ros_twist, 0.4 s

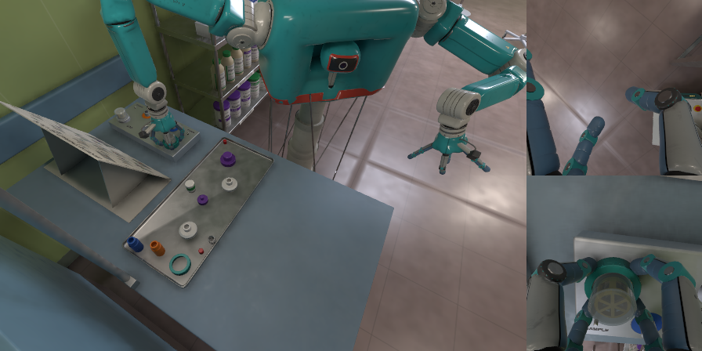R 68 -567 907, 1 1 -100, -99 -15 -1, 49, tips 0 -32 123, 30 0 123, 0 30 123, -32 0 123. L 419 273 993, 27 28 -92, 66 -75 -4, 36, tips 0 25 124, 96 0 108, 0 -24 123, -96 0 108. Base. Camera 762 -400 1578, -57 16 -81, 22 98 3

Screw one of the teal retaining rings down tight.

right_twist: {linear: {x: 0.000, y: 0.000, z: 0.002}, angular: {x: 0.00, y: 0.00, z: 0.00}}
right_gripper: {position: 0.050}
right_thumb: {thumb_x: 0.000, thumb_y: -0.051, thumb_z: 0.017}
right_index: {index_x: 0.061, index_y: 0.008, index_z: 0.023}
right_middle: {middle_x: -0.003, middle_y: 0.059, middle_z: 0.020}
right_ring: {ring_x: -0.064, ring_y: 0.008, ring_z: 0.023}
left_twist: {linear: {x: 0.000, y: 0.000, z: 0.000}, angular: {x: 0.00, y: 0.00, z: 0.00}}
left_gripper: {position: 0.036}
left_thumb: {thumb_x: 0.000, thumb_y: 0.000, thumb_z: 0.000}
left_index: {index_x: 0.000, index_y: 0.000, index_z: 0.000}
left_middle: {middle_x: 0.000, middle_y: 0.000, middle_z: 0.000}
left_ring: {ring_x: 0.000, ring_y: 0.000, ring_z: 0.000}
cmd_vel: {linear: {x: 0.000, y: 0.000}, angular: {z: 0.000}}
